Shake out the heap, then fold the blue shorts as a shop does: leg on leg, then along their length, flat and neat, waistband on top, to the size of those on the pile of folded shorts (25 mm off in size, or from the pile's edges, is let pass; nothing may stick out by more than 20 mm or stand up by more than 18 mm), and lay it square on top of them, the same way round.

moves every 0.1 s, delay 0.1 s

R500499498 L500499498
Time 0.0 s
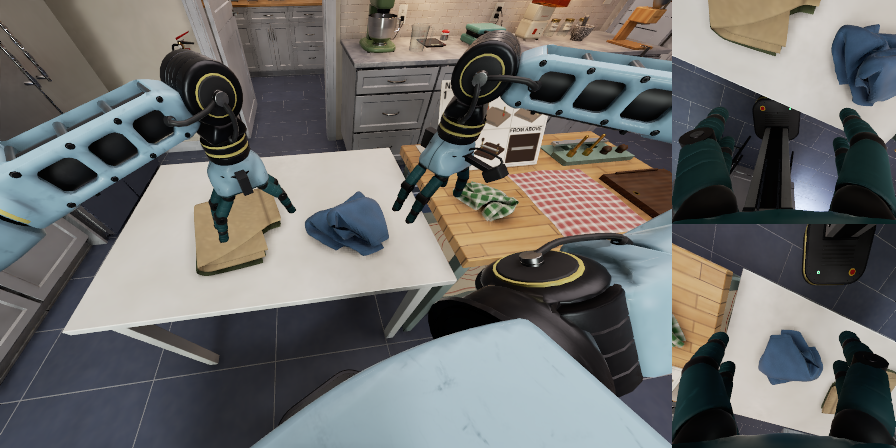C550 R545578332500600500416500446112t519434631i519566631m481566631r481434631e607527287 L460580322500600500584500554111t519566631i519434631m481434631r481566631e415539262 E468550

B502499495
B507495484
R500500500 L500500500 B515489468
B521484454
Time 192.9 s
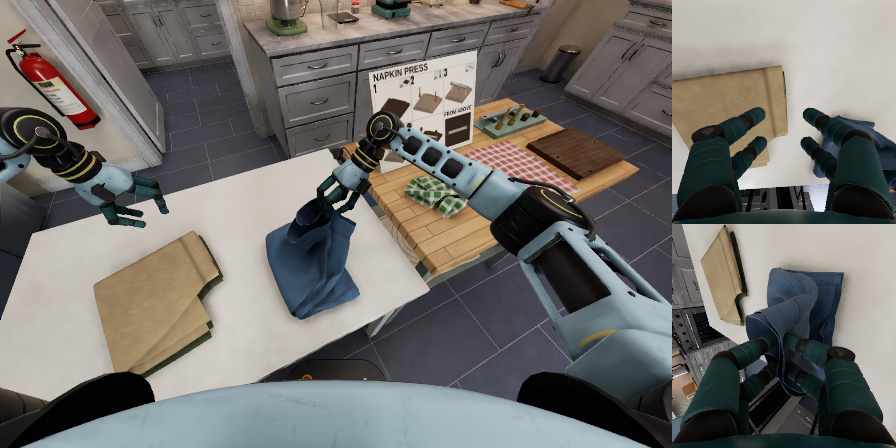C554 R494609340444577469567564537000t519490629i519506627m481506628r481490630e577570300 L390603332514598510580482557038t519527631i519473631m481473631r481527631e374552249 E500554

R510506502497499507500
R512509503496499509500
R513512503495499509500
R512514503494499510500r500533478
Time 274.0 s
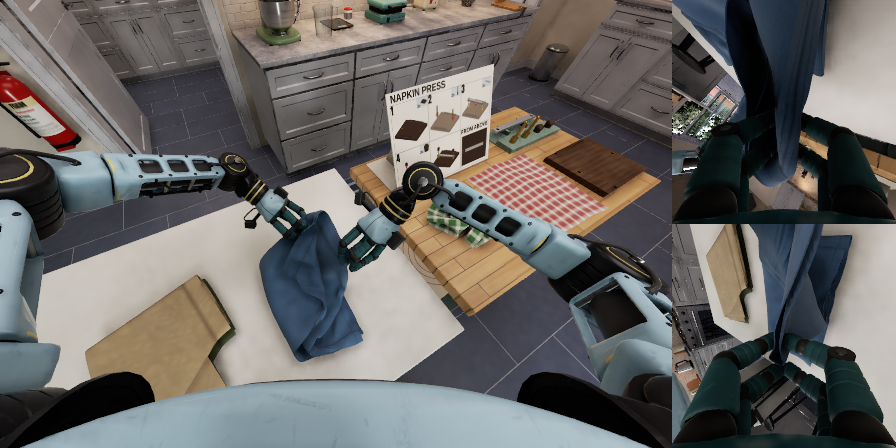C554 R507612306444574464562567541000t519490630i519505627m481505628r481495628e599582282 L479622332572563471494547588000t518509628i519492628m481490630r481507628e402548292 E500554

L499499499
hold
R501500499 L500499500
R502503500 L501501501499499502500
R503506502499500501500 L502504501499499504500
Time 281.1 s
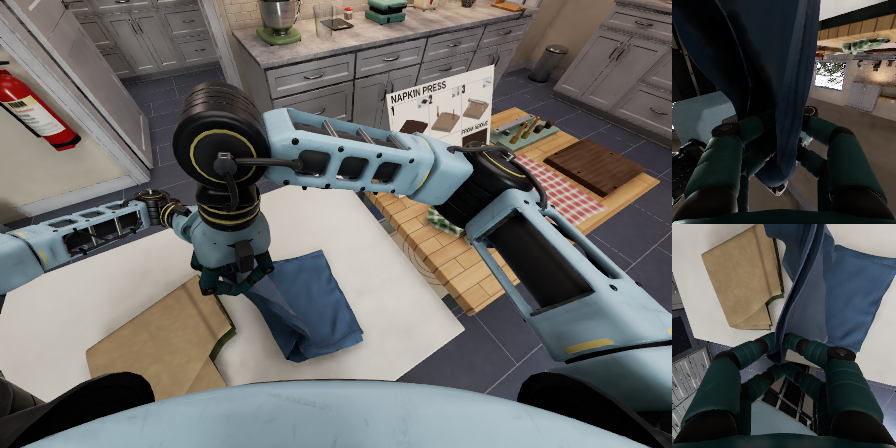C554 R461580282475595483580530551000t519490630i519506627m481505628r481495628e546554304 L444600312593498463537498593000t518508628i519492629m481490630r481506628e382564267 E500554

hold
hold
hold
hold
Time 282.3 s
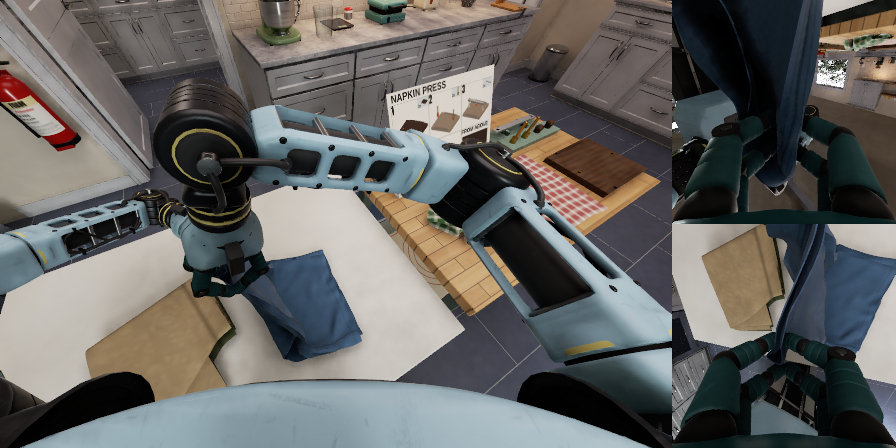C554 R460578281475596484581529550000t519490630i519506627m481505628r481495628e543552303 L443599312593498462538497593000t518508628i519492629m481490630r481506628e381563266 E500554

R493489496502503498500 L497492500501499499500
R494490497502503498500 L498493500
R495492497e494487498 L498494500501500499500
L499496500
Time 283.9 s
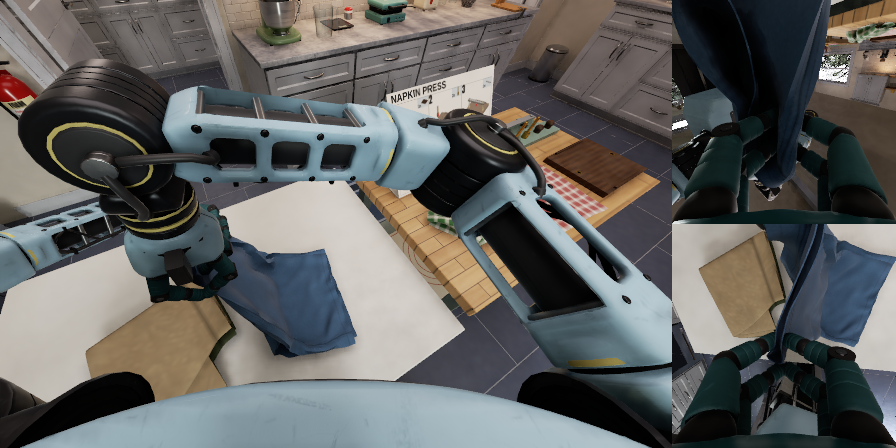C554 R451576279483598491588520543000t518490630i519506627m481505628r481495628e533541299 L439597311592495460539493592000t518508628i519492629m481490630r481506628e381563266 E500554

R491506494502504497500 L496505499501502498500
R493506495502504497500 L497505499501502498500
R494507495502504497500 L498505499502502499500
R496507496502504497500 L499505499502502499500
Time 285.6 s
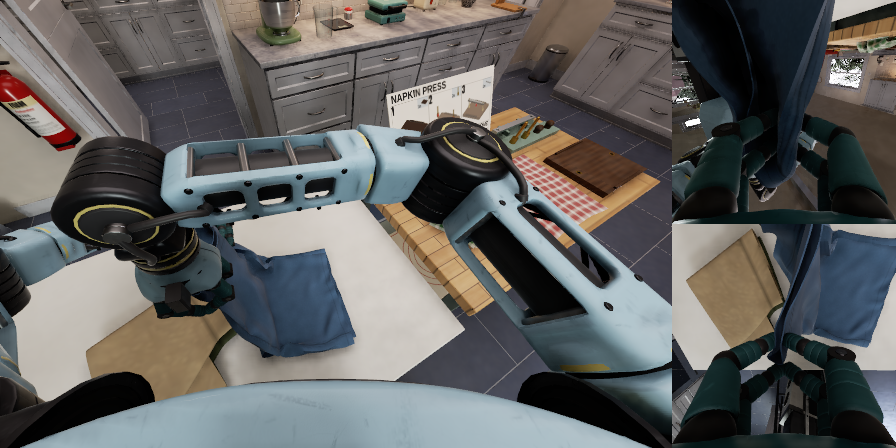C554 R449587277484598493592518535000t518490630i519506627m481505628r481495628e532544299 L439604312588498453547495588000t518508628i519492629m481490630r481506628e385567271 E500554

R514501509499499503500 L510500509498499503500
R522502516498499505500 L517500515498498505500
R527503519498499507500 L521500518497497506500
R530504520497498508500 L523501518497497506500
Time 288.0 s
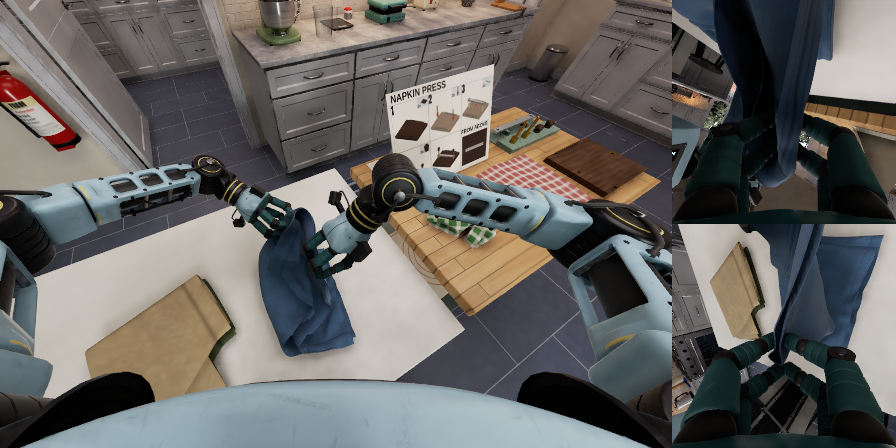C554 R492604298445580477574560531000t518490630i519506627m481505628r481495628e597570290 L472616329580551469514535593000t518508628i519492629m481490630r481506628e394558285 E500554

R519517505499500504500 L514512504498498513500
R518518505498500505500 L514512504498498513500
R518519505498500505500 L513512504498497512500
R515517504498500504500 L511511503499497511500
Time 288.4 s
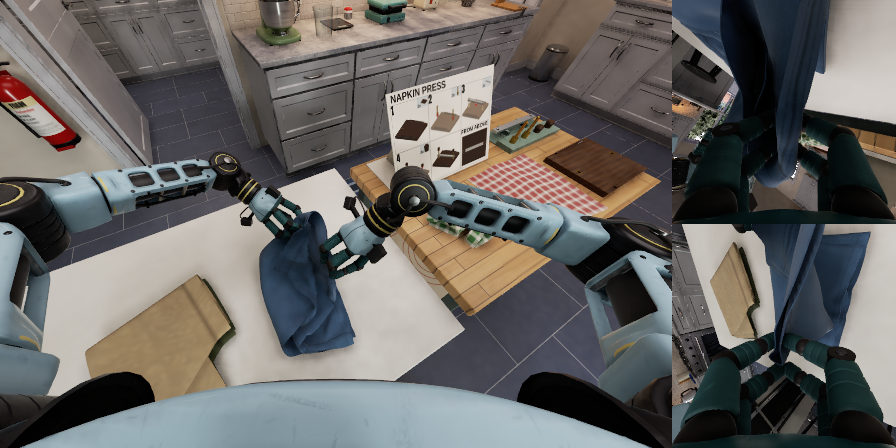C554 R499610300441576475570564530000t518490630i519505627m481505628r481495628e603573284 L477620331572561469507539592000t518508628i519492629m481490630r481506628e399556290 E500554

R512513502499500503500 L509508502499498508500
R507508500 L505505501500499505500
R503503500
hold
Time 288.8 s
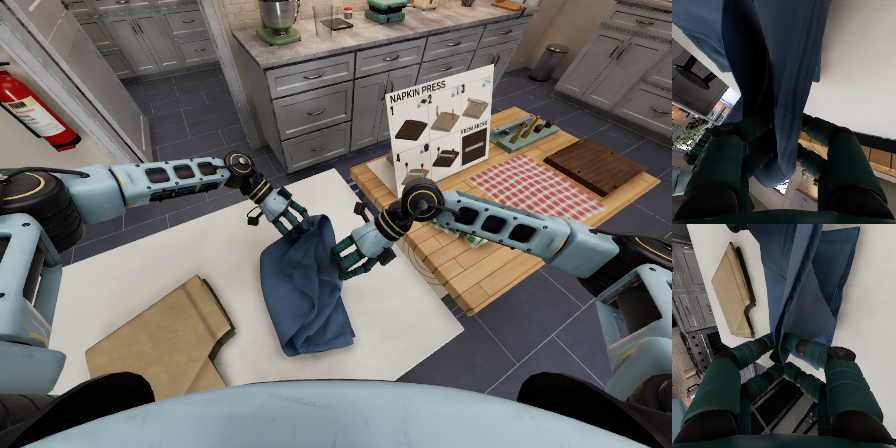C554 R502614302438574474568567529000t518490630i519505627m481505628r481495628e605574281 L479623332567567469501541591000t518508628i519492629m481490630r481506628e401555292 E500554

hold
hold
R497492497500500499500 L497495498500500498500
R494485496501499497500 L494490497501501495500
R490475495502499496500 L490484496501501491500
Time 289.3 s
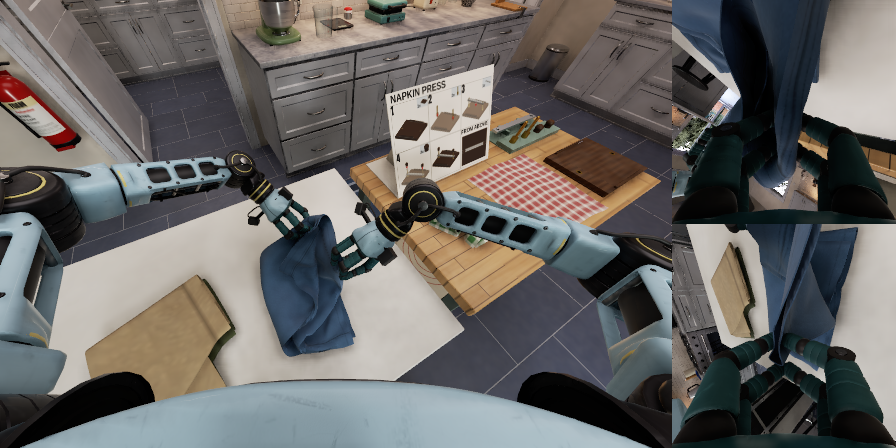C554 R502613301438574474569567529000t518490630i519505627m481505628r481495628e604574282 L479623332568567469501540591000t518508628i519492629m481490630r481506628e400555291 E500554

R486470494503499495500 L487481495502501488500
R483467493503499494500 L485479494502502486500
R482467492503499494500 L484479493502502485500e485503487
R482468491502498494500 L483480493502502485500
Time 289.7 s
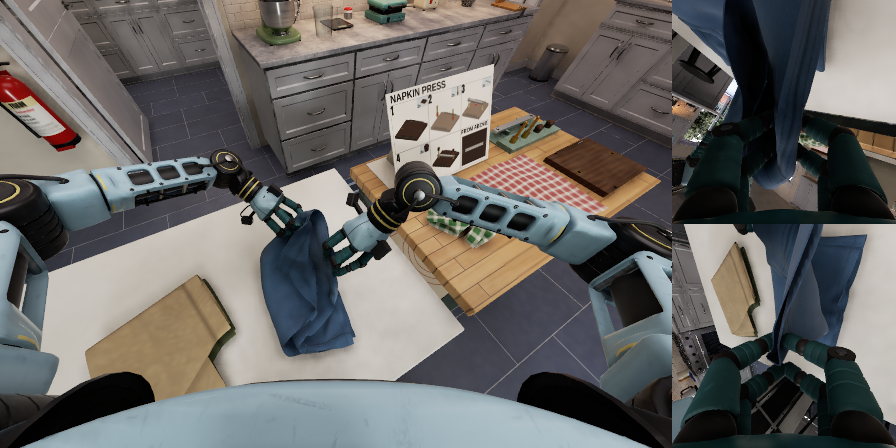C554 R497604300444579476572561532000t518490630i519505627m481505628r481495628e599569289 L475616330576558470509537592000t518508628i519492629m481490630r481506628e395556286 E500554

R481469490502498494500 L482480492502502485500
R480471489503498494500 L482482492502502485500
R478473489503499494500 L481483492502502485500
R478475489503499494500 L481484491502502486500
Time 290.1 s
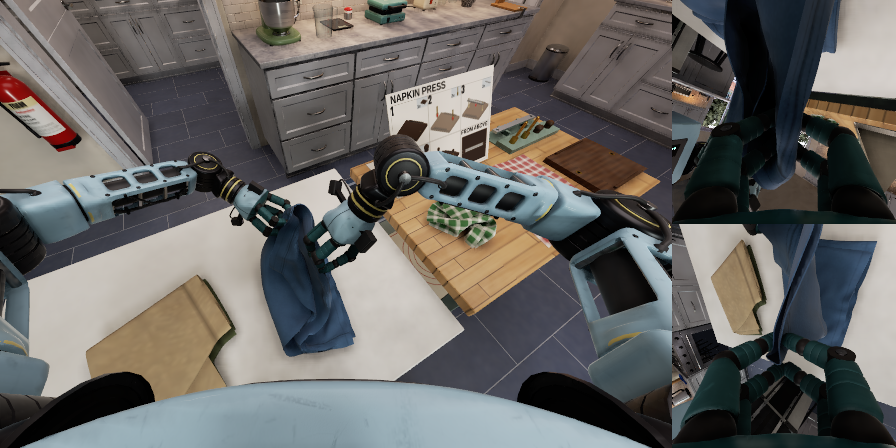C554 R491594297450584477576555535000t518490630i519506627m481505628r481495628e590564296 L469610328584544469517533593000t518508628i519492629m481490630r481506628e390558281 E500554

R477477488503499494500 L481485491502502486500
R476479487503499494500 L480487490502503486500
R475481487503499494500 L480488489503503485500
R474482486503499494500 L478489488504502486500
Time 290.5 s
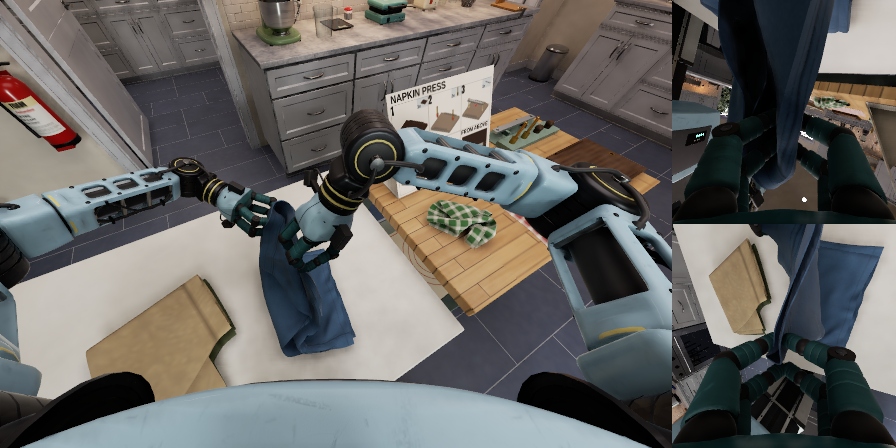C554 R482587294458588479580547538000t518490630i519506627m481505628r481495628e578557302 L463605325589530467525527593000t518508628i519492629m481490630r481506628e386560276 E500554

R471483484504499494500 L477489487505502486500
R469484482504499493500 L475489486506502486500
R467485481504499493500 L474489486506502486500
R466486481504499493500 L473490485506503486500
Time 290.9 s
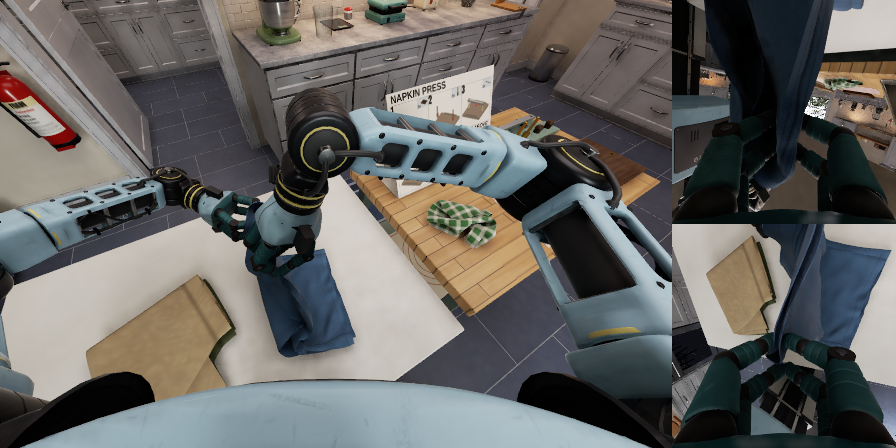C554 R472581289466592482583539540000t518490630i519506627m481505628r481495628e563549305 L455601320593517467531516594000t518508628i519492629m481490630r481506628e383561270 E500554

R466487481504499494500 L474491485506503487500
R467489481504500494500 L475493486506503487500
R468491482504500494500 L477494487506502487500
R470495483504501493500 L479497488505503487500
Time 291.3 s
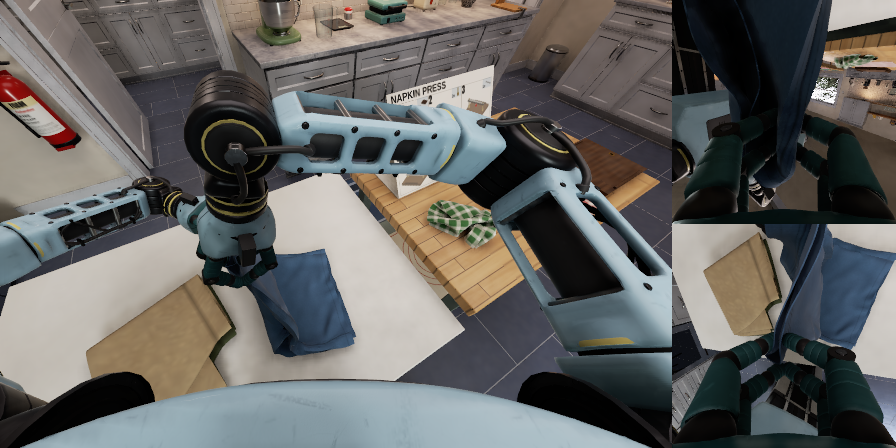C554 R461578283474596486586529543000t518490630i519506627m481505628r481495628e546542303 L446598315593505464535504593000t518508628i519492629m481490630r481506628e381562266 E500554

R471499484504503492500 L481499489505504488500
R473505486505505491500 L483504491505505490500
R476511488505507492500 L485509494504505493500
R483517491504507494500 L491513497502506497500
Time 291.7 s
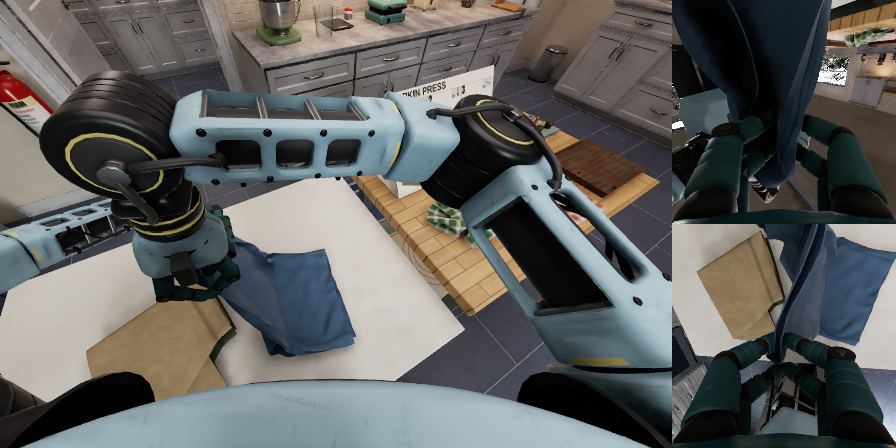C554 R451578279484598491590518540000t518490629i519506627m481505628r481495628e532537298 L439598312592495460539494592000t518508628i519492629m481490630r481506628e382565267 E500554

R492521495502505498500 L497515499501506500500
R501522498500503502500 L503514502499505503500
R507520501499502504500 L507512503498504505500
R508513501 L506508503e507501511
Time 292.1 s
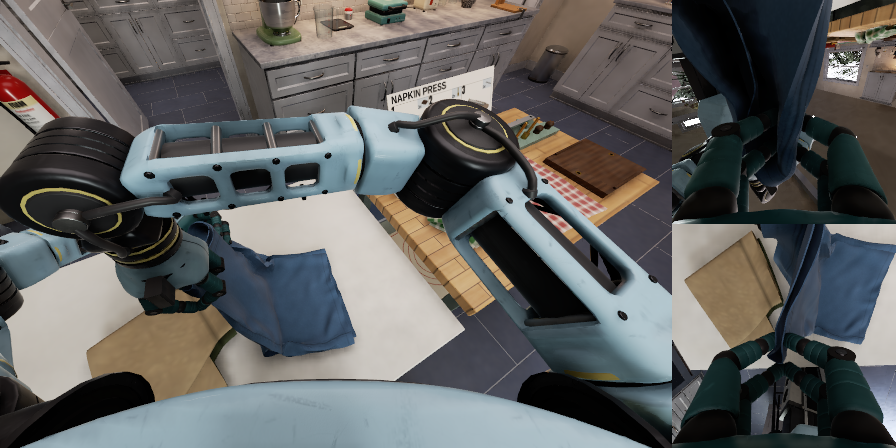C554 R448586277486599494592515535000t518490629i519506627m481505628r481495628e531540298 L438603312589495454545494589000t518508628i519492629m481490630r481506628e385567271 E500554

R505506500500500502500
hold
hold
hold
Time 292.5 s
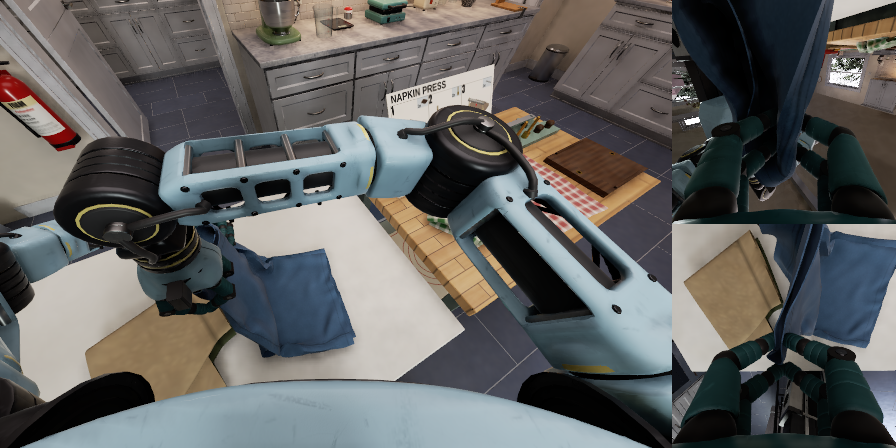C554 R449588278484599494592517535000t518490629i519506627m481505628r481495628e532541299 L439605313588497453547496588000t518508628i519492629m481490630r481506628e386567273 E500554

hold
hold
R504500502 L503499502499499502500
R507501505500499501500 L505500505498499504500
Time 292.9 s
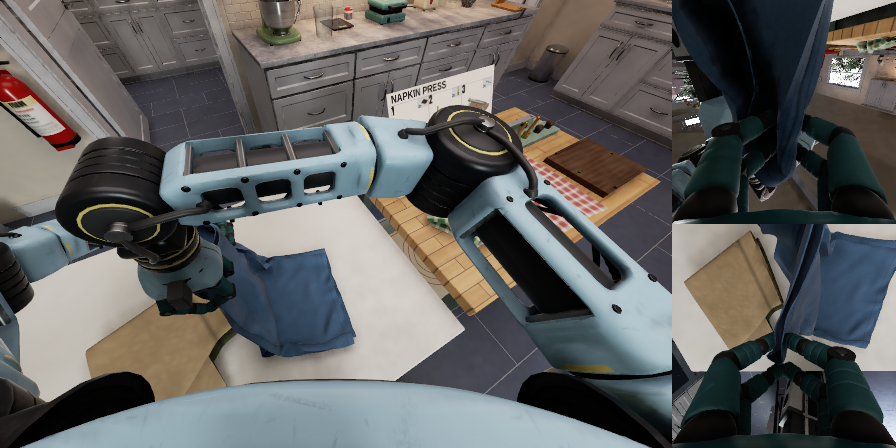C554 R449588278484599494592517535000t518490629i519506627m481505628r481495628e532541299 L439605313588497453547496588000t518508628i519492629m481490630r481506628e386567273 E500554

R511502510499499502500 L507501509498498507500
R514504513499498502500 L509502512497497509500
R516505514499498502500 L510503513497497510500
R517506513499498502500 L511503512496497510500
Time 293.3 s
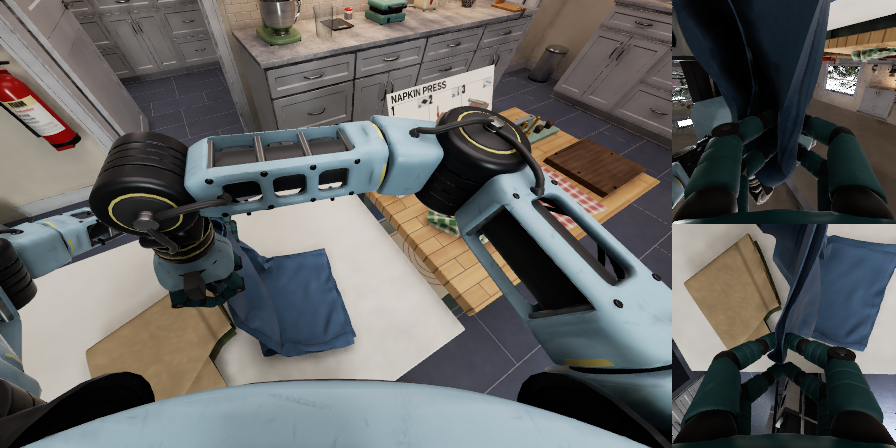C554 R452589282482598493591519536000t518490629i519506627m481505628r481495628e538542301 L441606316589503455545503589000t518508628i519492629m481490630r481506628e387566274 E500554

R517507510499499502500 L512504509497496511500
R518508508499499503500 L512505507497496511500
R518510506499499504500 L513507505498495511500
R519511506498499505500 L513509504498495510500
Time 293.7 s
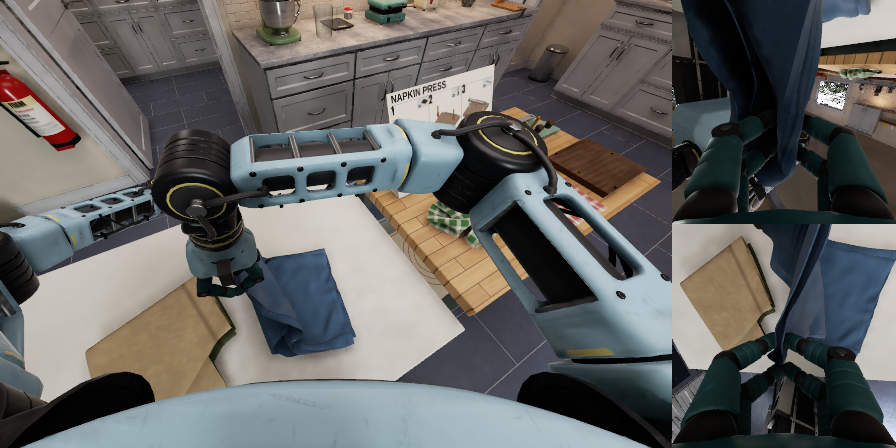C554 R458592286479597491590523538000t518490629i519506627m481505628r481495628e546545304 L445608320590513458540512591000t518508628i519492629m481490630r481506628e387564275 E500554

R519512505498500505500 L514510504498495510500
R519513504498500505500 L514511504498495510500
R519514504498500505500 L514512503498495511500
R519515504498500505500 L513513502498495511500
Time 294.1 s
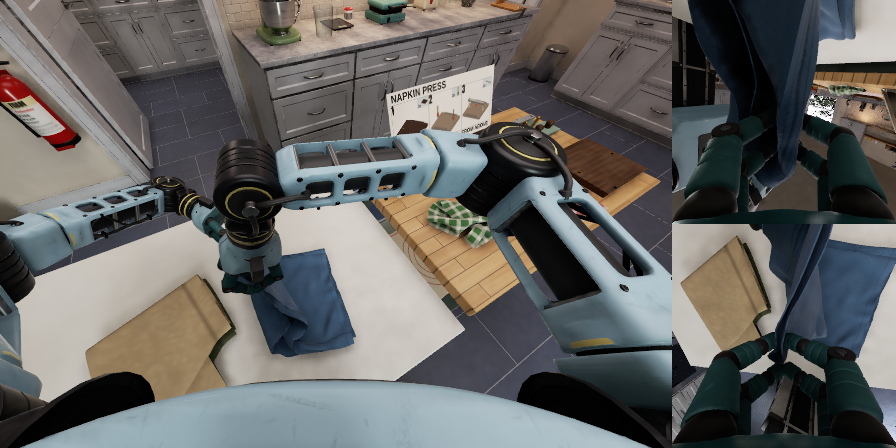C554 R464596288473596489588529537000t518490629i519506627m481505628r481495628e556550305 L450612322590522463533519592000t518508628i519492629m481490630r481506628e387564275 E500554

R519515504497500505500 L513513502498495511500
R518515504498500505500 L513512503498496510500
R518514504498500505500 L513511503498496510500
R518514504498500505500 L514511503498496511500
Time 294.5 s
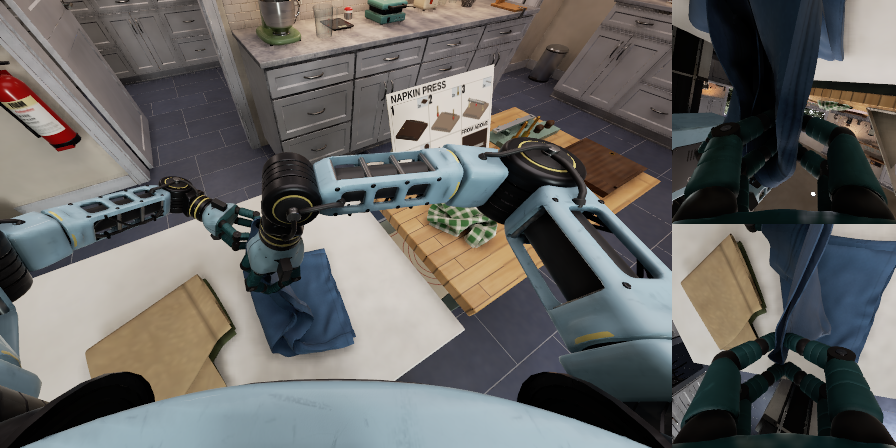C554 R470602290467593486586536536000t518490629i519506627m481505628r481495628e565555305 L454617323589533467526525593000t518508628i519492629m481490630r481506628e387563276 E500554

R518513504498500506500 L513510503498496511500
R518514504498500506500 L513510503498497511500
R518514504498500506500 L513510504499497511500
R518514504497500505500 L513510504499497511500
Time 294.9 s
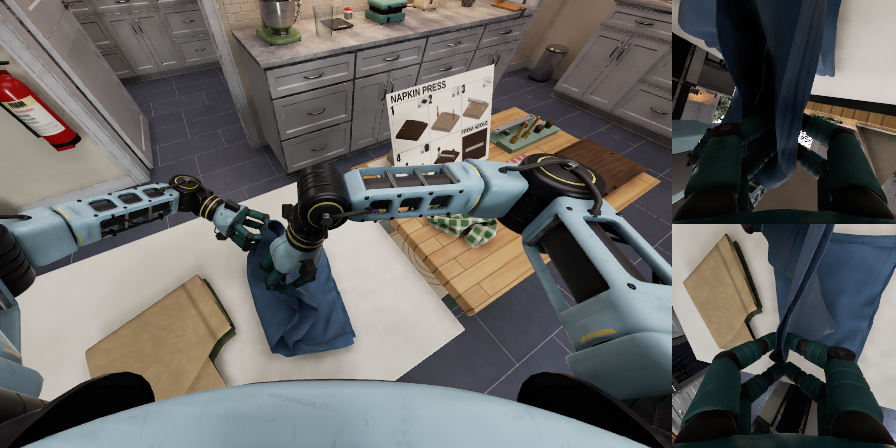C554 R475607292460590484583543535000t518490629i519506627m481505628r481495628e575560303 L458621324585543469519530593000t518508628i519492629m481490630r481506628e388562278 E500554

R518514504497500505500 L513511504498497512500e508493511
R517514504498500505500 L512511503498497512500
R517514504498500505500 L513510503498497512500
R517513504498500505500 L513510503499497511500
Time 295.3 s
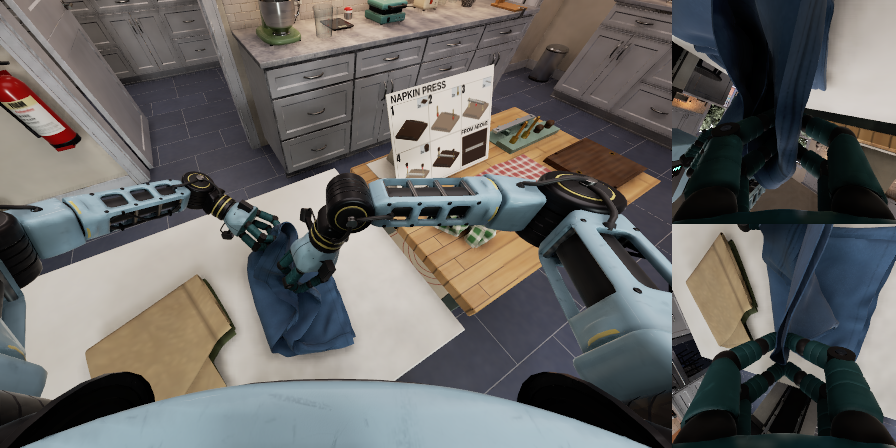C554 R481612294455587481580549533000t518490629i519506627m481505628r481495628e583565299 L462625326579553470512534593000t518508628i519492629m481490630r481506628e390560281 E500554

R515512503498500505500 L511508503499497509500
R512509502499500504500 L508506502499498508500
R507505501 L505503501
hold
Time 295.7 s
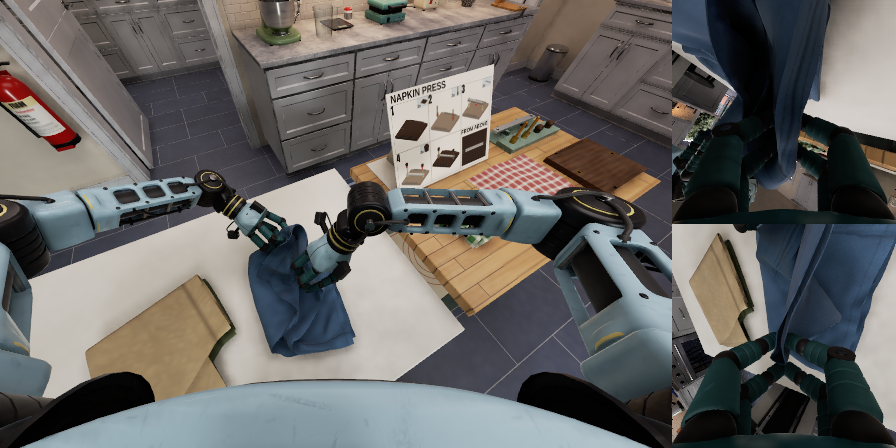C554 R485616296450584479578554532000t518490629i519506627m481505628r481495628e589568296 L465629327574561471505537593000t518508628i519492629m481490630r481506628e392559283 E500554

R501500499 L501500500500499501500
hold
hold
R498493497 L498495499501500497500
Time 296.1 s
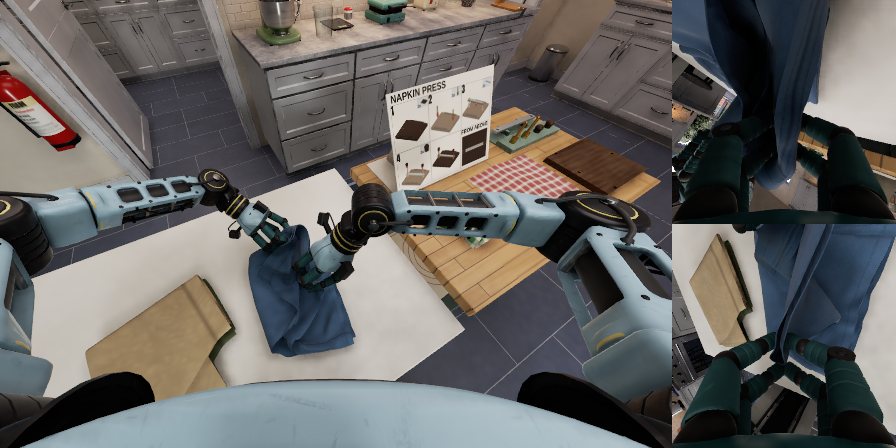C554 R486617296450584479577554532000t518490629i519506627m481505628r481495628e589568296 L466629327573562472504537593000t518508628i519492629m481490630r481506628e393558284 E500554

R496485497500500499500 L497489498501501494500
R492477495501500498500 L494483497502503491500
R489472494 L492479497502504489500
R486469493501499497500 L490477496502504487500
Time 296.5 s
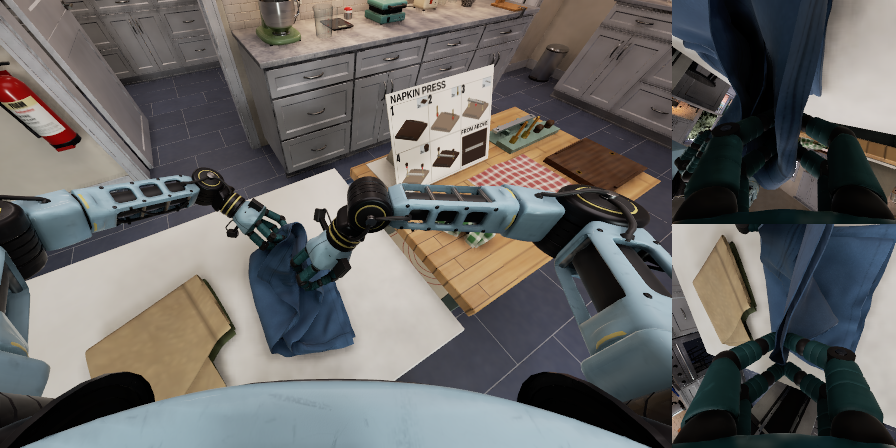C554 R483610295451585480578553532000t518490629i519506627m481505628r481495628e586565298 L464624327577556471510535593000t518508628i519492629m481490630r481506628e390559281 E500554

R485469493501499497500 L489477496502504486500
R484471492501500497500 L488478496502504486500
R483472492501500498500 L487479496502504486500
R482474491501500498500 L486480495502504485500
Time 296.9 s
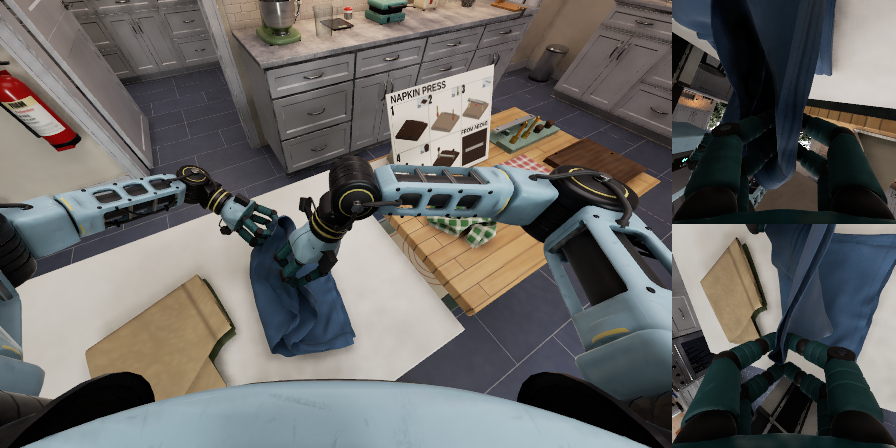C554 R478601293454587480580550533000t518490629i519506627m481505628r481495628e579560301 L461616325584544468520530593000t518508628i519492629m481490630r481506628e388560278 E500554

R481475491501500498500 L486481495502505485500
R481477491502500497500m500472481 L485483495502505486500
R480480491502500497500 L485485495502505486500
R480482491e472484505 L484486494502504486500
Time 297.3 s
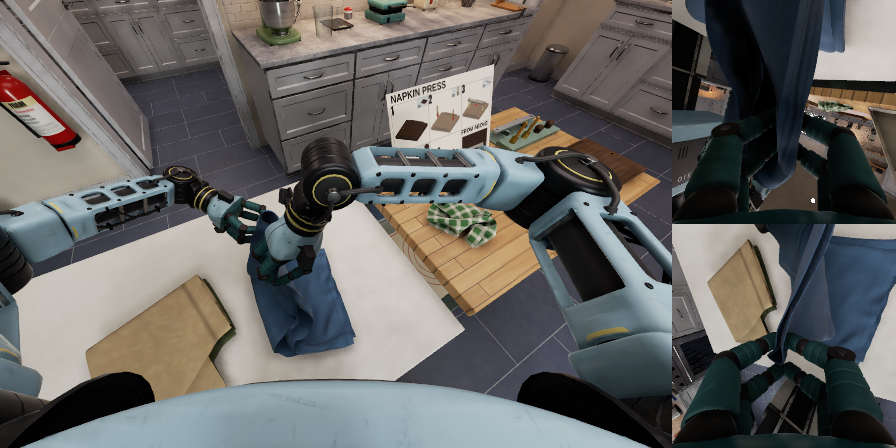C554 R471593291457589482582546534000t518490629i519506627m481505628r481495628e571554304 L456610324588530464530523593000t518508628i519492629m481490630r481506628e387561276 E500554

R479484490501500498500e473484504 L484488494502504486500
R478486489501500498500m500472480 L483489494503504486500
R477488489502500497500 L483490494503504486500
R474490489 L481491493504503486500
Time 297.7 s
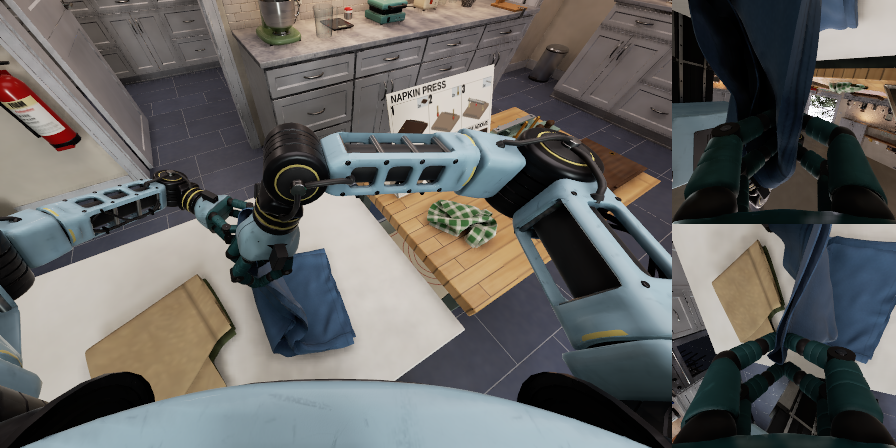C554 R464589288460590483583543535000t518490629i519506627m481505628r481495628e561549305 L450606322590517460537515592000t518508628i519492629m481490630r481506628e387563275 E500554

R472491488502500498500 L480492492504503485500
R471491487501500498500 L478492491505503485500
R470492486501500498500 L477493491505503486500
R471493487501500498500 L476494491505503486500
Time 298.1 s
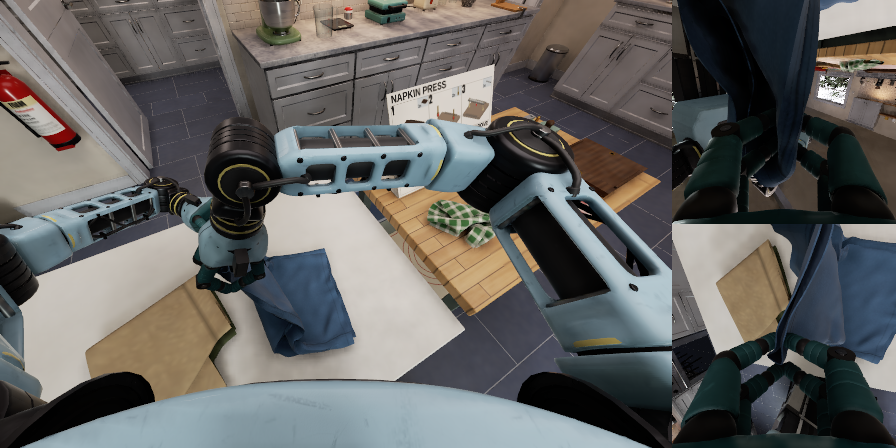C554 R454586284463592484585540535000t518490629i519506627m481505628r481495628e549546304 L443604319591504458542503591000t518508628i519492629m481490630r481506628e387566274 E500554

R471496487502500498500 L476496491505503487500e504506503
R471503487 L475503490503502492500
R472511488501500501500 L475510490500500499500
R476521489500500503500 L477520490498498505500
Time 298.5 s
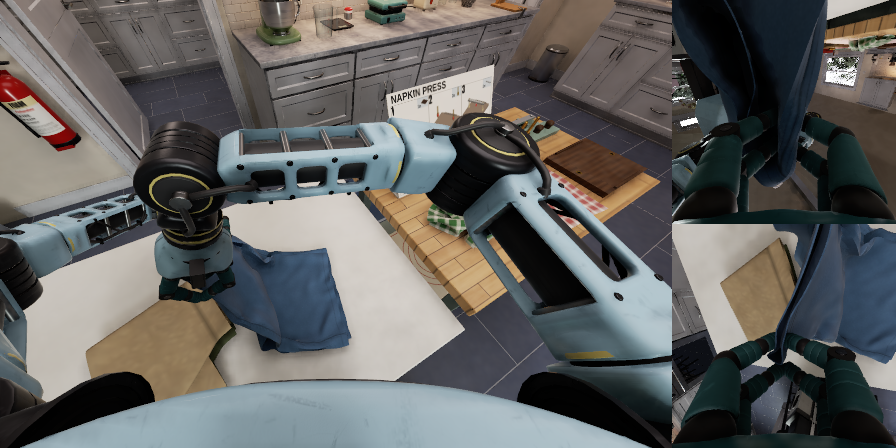C554 R443588281465592485585538536000t518490629i519506627m481505628r481495628e538545301 L434605316590497456544496590000t518508628i519492629m481490630r481506628e387568274 E500554

R481529491499500504500 L481527492496497510500
R489529493499500504500 L488527494496496512500
R496524496499500504500 L495523497496496513500
R502519497499500504500 L500518498497495513500
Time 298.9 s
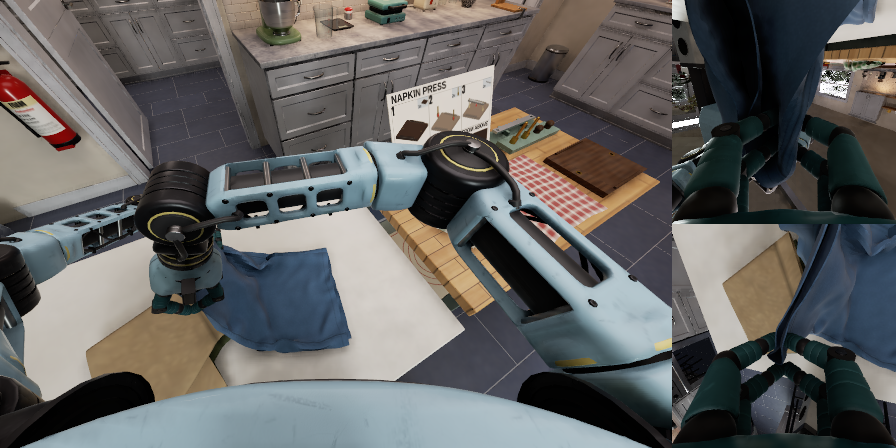C554 R438597279462591483584542535000t518490629i519506627m481505628r481495628e535550301 L429614314591506460540506591000t518508628i519492629m481490630r481506628e386569272 E500554

R504517498499500504500 L502516499497495514500
R507515500499500504500 L503514500497495514500
R510513501499500504500 L505512501497495514500
R514511502498500504500 L508509502497494514500
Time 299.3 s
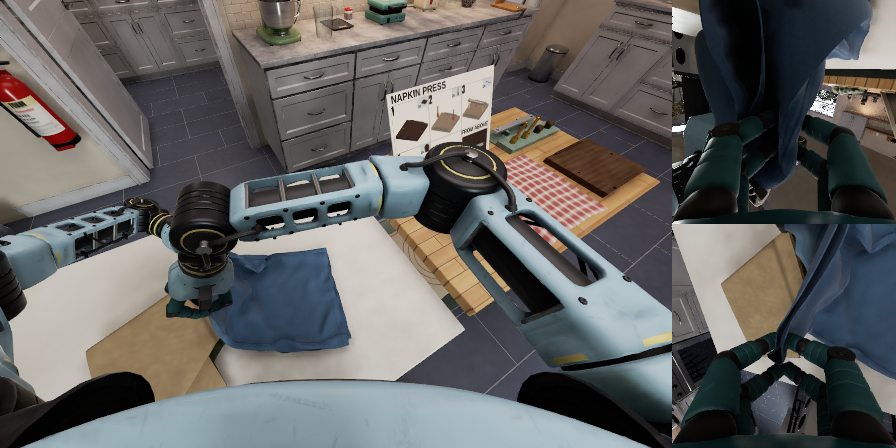C554 R440603280457589482582546534000t518490629i519506627m481505628r481495628e539554302 L430620314591519464534515593000t518508628i519492629m481490630r481506628e384567270 E500554

R518509503 L510507503497494513500
R519505504499500503500 L511504503497495511500
R518502503t500522487 L510501503498496509500
R512500502 L507500502
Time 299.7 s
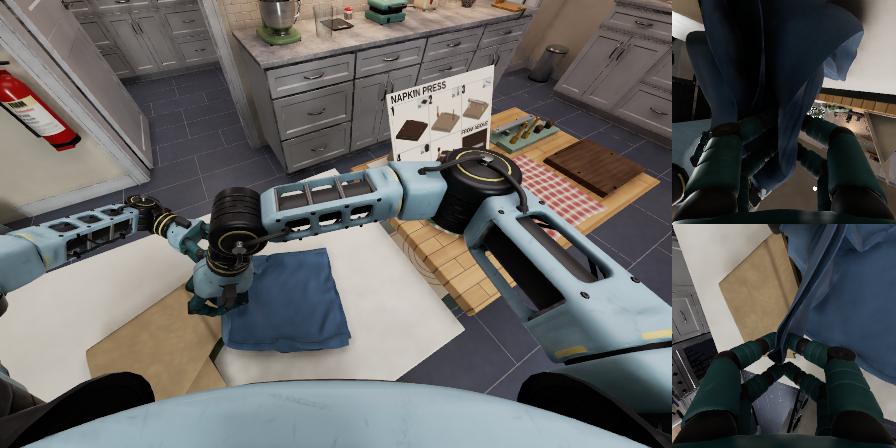C554 R446606281454587481580550534000t518490629i519506627m481505628r481495628e547556304 L433622315590530468526523594000t518508628i519492629m481490630r481506628e382564268 E500554

hold
R502499498 L501499500500499501500
hold
hold
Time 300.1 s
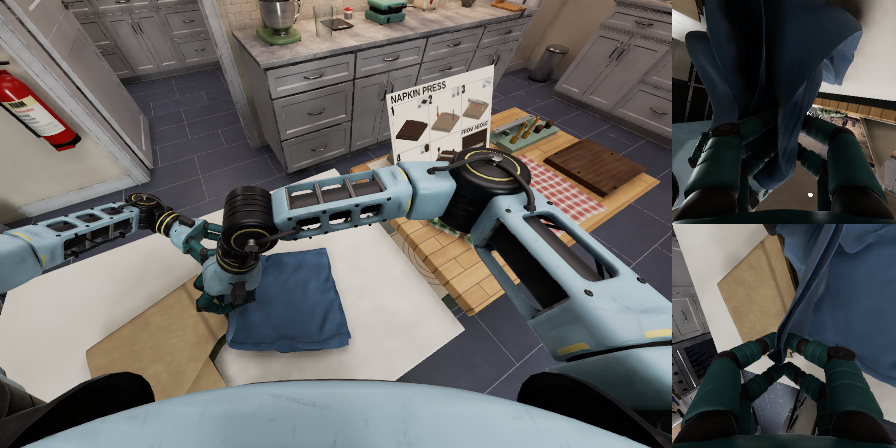C554 R447606282454587481580550534000t518490629i519506627m481505628r481495628e548556304 L434622316589532469524524594000t518508628i519492629m481490630r481506628e382564268 E500554

hold
hold
R504500499499500501500 L503500501500500502500
R507503501499500502500 L505502503499499505500
R512506504499501503500 L509504505499499508500
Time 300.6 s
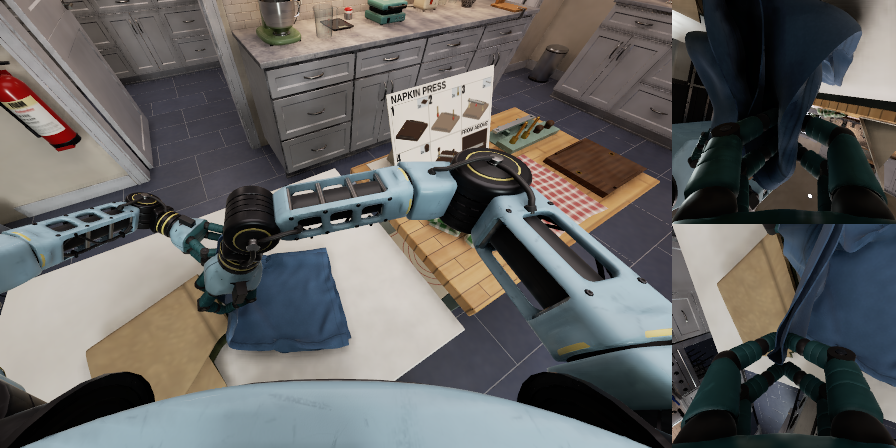C554 R448606283453586480580551533000t518490629i519506627m481505628r481495628e550557304 L434623316589534469524525594000t518508628i519492629m481490630r481506628e382564268 E500554

R516508505499501504500 L511505507499498509500
R518509506499501504500 L513505508499498510500
R519510507498501504500 L514506508498498511500
R520511507498501504500 L515506508498498512500e505494511
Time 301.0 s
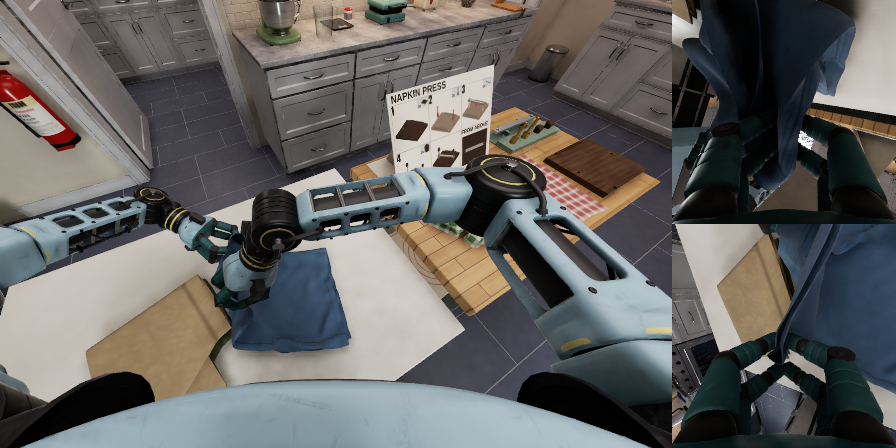C554 R453610285449584480578555531000t518490629i519506627m481505628r481495628e557560304 L438625319585543469519529594000t518508628i519492629m481490630r481506628e383563270 E500554

R521511508499501504500 L516506508498498512500
R521511507499502504500 L516506508499498512500
R522511508499502504500 L517506508499498511500
R522512508498501504500 L517507509498498511500
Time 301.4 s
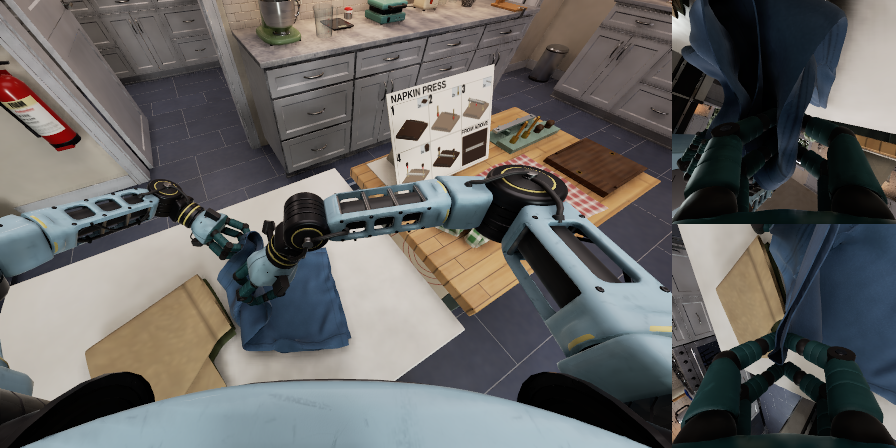C554 R460613289445581479575559528000t518490629i519506627m481505628r481495628e567564303 L443628322578554469513534593000t518508628i519492629m481490630r481506628e385560273 E500554

R523512508498501504500 L518507509498497511500
R524512508i500473482 L519507509499497512500
R525512507499500503500 L520507508499498512500
R526512507 L521507507499498512500
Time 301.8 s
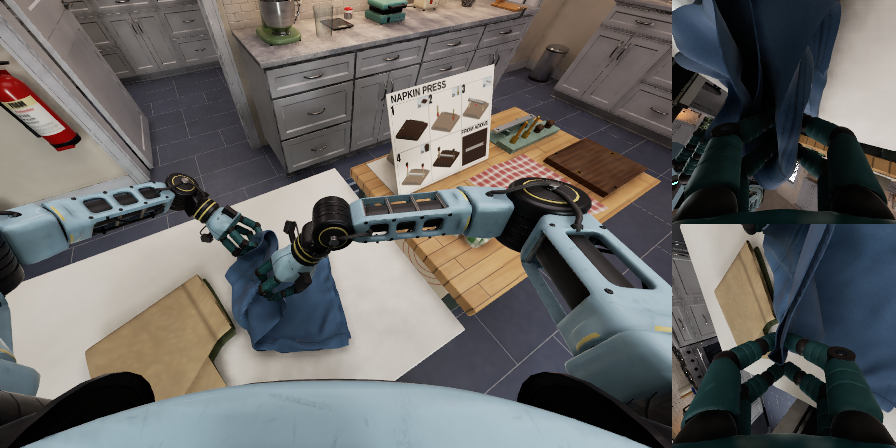C554 R468618292441578478573563527000t518490629i519506627m481505628r481495628e576567301 L449631325571563470506537593000t518508628i519492629m481490630r481506628e388559278 E500554

R528513507499500503500 L522507507499498512500
R530513507 L523508507499498511500
R531514506499500502500 L524508506499498511500
R531514506499500502500 L525508506499498512500
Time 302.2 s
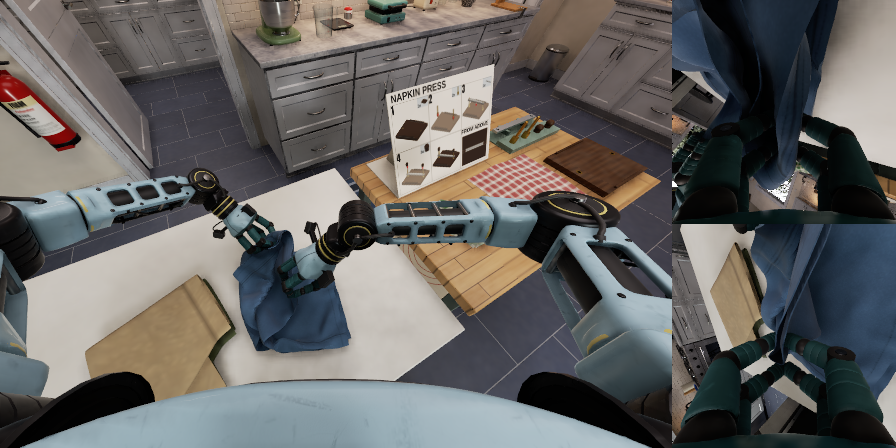C554 R477623295439576478571565526000t518490629i519506627m481505628r481495628e586570296 L457634327562572469500540592000t518508628i519492629m481490630r481506628e392559283 E500554

R530514506499500502500 L525507506500498512500
R530514507499500502500 L525507506499498512500
R530513507499500502500 L525507506499498511500
R530513507499500503500 L525507507499499511500e528497521
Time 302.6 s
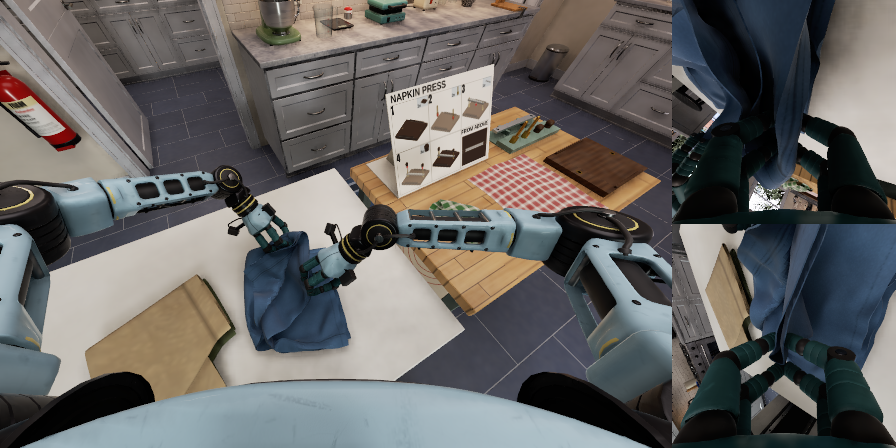C554 R487628298437574477569568525000t518490629i519505627m481505628r481495628e595572291 L465637330553579469493541591000t518508628i519492629m481490630r481506628e399557290 E500554

R530514507 L525507507498499510500e531497521
R530514507500500502500 L525506507498499511500
R529514507499499502500 L525506507498499511500
R529513508499499502500 L525506508499499510500
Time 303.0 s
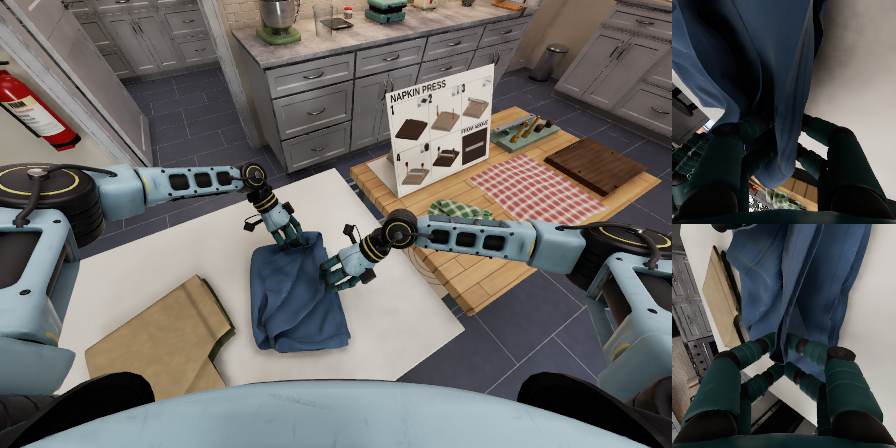C554 R497632301434572476567570524000t518490629i519505627m481505628r481495628e601574285 L473639332542584467487542590000t518508628i519492629m481490630r481506628e410556296 E500554

R529513508499500503500 L525507508499499510500
R530513508499500503500 L525507507499499510500
R529513507 L525506507499499510500
R525511506499500502500 L522505506499499508500
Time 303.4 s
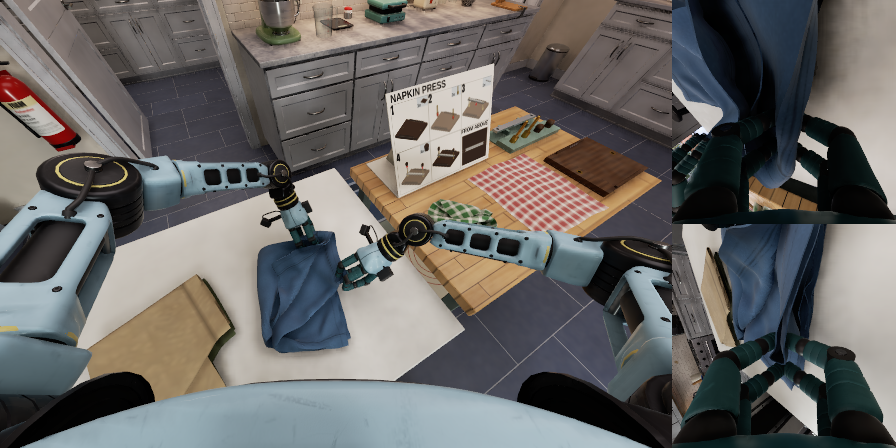C554 R507637304432569475565572524000t518490629i519505627m481505628r481495628e606575279 L482642335532588465482542589000t518508628i519492629m481490630r481506628e422557301 E500554

R520508505 L517504505500499506500
R512505502 L510503503
hold
L500500500500500501500
